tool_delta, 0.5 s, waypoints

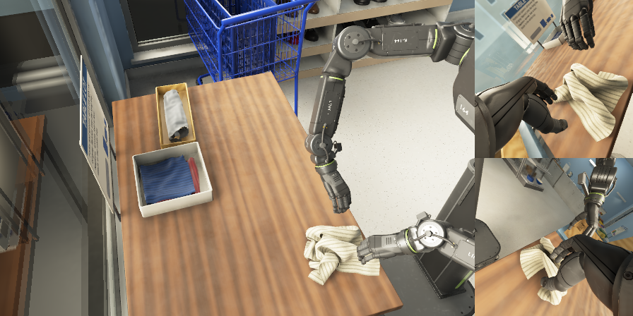R 275 984 706, 3 100 -7, 53 -8 -85, 38, tips 12 14 104, 17 65 105, 3 65 105, -11 65 102, -23 67 92. L 342 983 527, -6 100 4, 97 7 -21, 40, tips 13 -13 105, 17 -66 105, 3 -66 106, -11 -66 102, -24 -68 92. Base. Camera 1906, -2 74 68, 100 3 0

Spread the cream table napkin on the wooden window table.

R506529549506504446501t500500500i500500500m500500500r500500500 L510516546495498506499t500500500i500500500m500500500r500500500l500500500 B500500500
